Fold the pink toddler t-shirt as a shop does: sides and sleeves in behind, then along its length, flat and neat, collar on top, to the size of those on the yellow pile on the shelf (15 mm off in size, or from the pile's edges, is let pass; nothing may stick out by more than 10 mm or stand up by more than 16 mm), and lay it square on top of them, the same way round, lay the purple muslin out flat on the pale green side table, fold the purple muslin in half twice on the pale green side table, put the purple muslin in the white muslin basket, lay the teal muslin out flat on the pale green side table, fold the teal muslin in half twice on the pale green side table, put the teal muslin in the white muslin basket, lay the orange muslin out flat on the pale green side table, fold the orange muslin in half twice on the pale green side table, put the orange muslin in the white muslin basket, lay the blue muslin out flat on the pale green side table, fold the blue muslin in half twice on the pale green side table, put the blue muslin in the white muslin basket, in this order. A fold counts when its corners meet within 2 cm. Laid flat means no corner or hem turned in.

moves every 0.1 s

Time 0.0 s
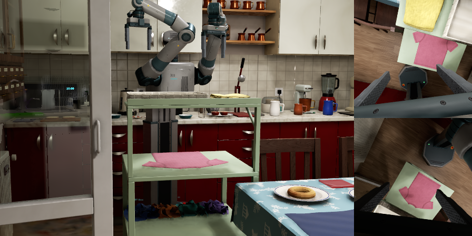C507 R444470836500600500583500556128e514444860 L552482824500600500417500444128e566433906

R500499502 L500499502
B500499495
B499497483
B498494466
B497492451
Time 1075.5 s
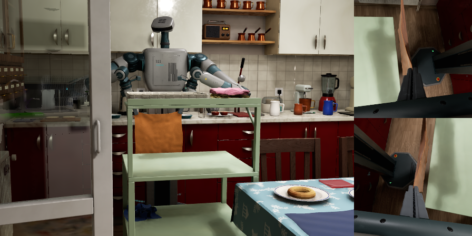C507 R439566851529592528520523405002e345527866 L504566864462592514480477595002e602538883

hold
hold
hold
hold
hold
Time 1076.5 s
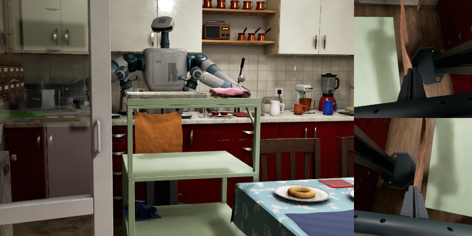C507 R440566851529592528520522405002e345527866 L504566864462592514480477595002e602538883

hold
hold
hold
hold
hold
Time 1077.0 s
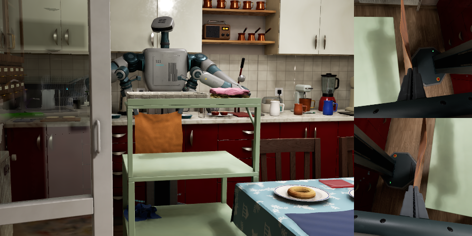C507 R440566851529592528520522405002e345527866 L504566864462592514480477595002e602538883

hold
R503503491498500500500 L503504491497500500500
R505507480496500499500 L505508481495500499500
R507510471494500499500 L507511472493500499500
R507511467492501498500 L507512468493500499500
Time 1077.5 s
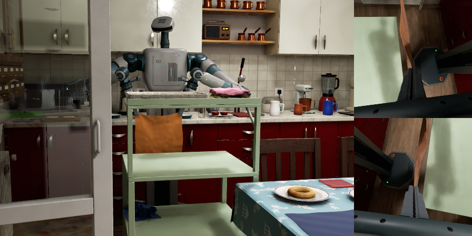C507 R441568846530592525520520404002e347529865 L505568859463592511480481596002e602538883

R507511467492501498500 L507512467492500499500
R507511468492501498500 L507513468492500498500
R507513468492500499500 L507514468492500498500
R507515468492500499500 L508515468492500498500
R507517467492500499500 L508516467492499498500
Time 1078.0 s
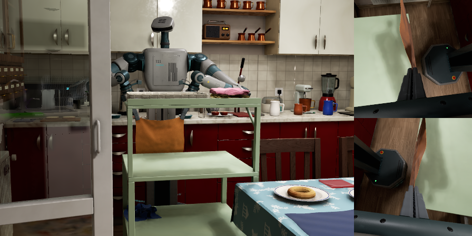C507 R443574833532594515520509403002e350531863 L508574846465594502480491598002e602538883

R508517467492500498500 L508517467491499499500
R508517467491500498500 L508517467491499499500
R507517467491500499500 L508517467491500499500
R508517467491500499500 L508517467492500498500
R508517467491501499500 L508517467492500498500
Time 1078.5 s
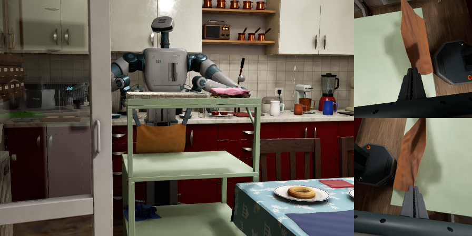C507 R446581819534594505521498402002e354535861 L511581832467594491480502598002e601539884

R507517466490501498500 L508518466490500498500
R507518466489500498500 L508518466489500498500
R507518466488500497500 L508518466488500498500
R508518466487500497500 L508518465487499497500
R508518465487500497500 L508518465487499497500
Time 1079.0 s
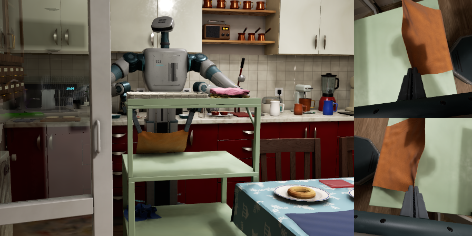C507 R449589805537593492520484403002e357539861 L514588818469593478480516597002e600542884

R508517465487500497500 L508518465487500497500
R508518465487500498500 L508518465487500498500
R508517465487501498500 L508517465487500498500
R508514465487501498500 L508515466487500498500
R508511466487501497500 L507511466487500497500
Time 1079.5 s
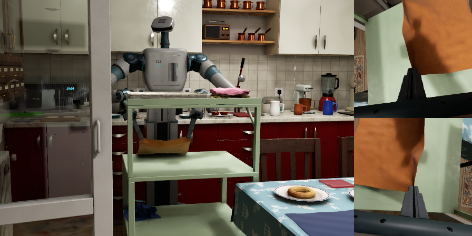C507 R452596790540589476519467408002e361544861 L517596803473589463481533592002e598545885

R507509466487500497500 L507509466487500497500
R507508467487500497500 L507508466487500497500
R507508466487500497500 L508508467487499498500
R507507468488500498500 L508507469488500498500
R505505477491500499500 L506505478491500498500
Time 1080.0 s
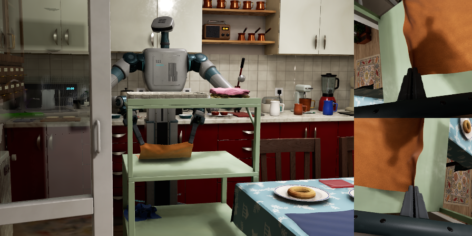C507 R455600776543582462518451415002e365548862 L520600789476582448483549585002e595548886

R503502490 L503502489494500499500
R499501507496501499500 L499501507495499499500
R497500521495500499500 L496500521495499499500
R494501530494500498500 L495501530494500499500
R494500534493500498500 L493501534494500499500
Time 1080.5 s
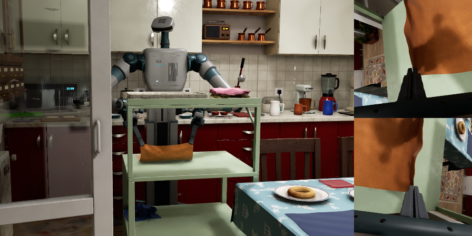C507 R455601777544578456517444419002e363550866 L519601791477578441483556581002e596551889

R493501535494500498500 L494502534494500499500
R494502534494500499500 L493503534494500499500
R494505533494500499500 L494505533494500499500
R495507532493500499500 L494508532493500499500
R495509531493500498500 L494509531493500499500
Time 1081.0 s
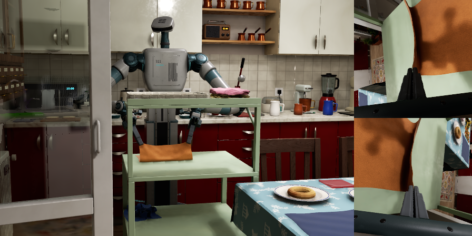C507 R452603791545573449516437424002e354552878 L517603804478573435484563576002e599558900

R495510530493500498500 L494510530493500499500
R495510530493500498500 L494510530493500498500
R494511530493500499500 L494511530493500498500
R494512530493500499500 L494512530493500498500
R494513530493500499500e494514539 L495514530493500499500
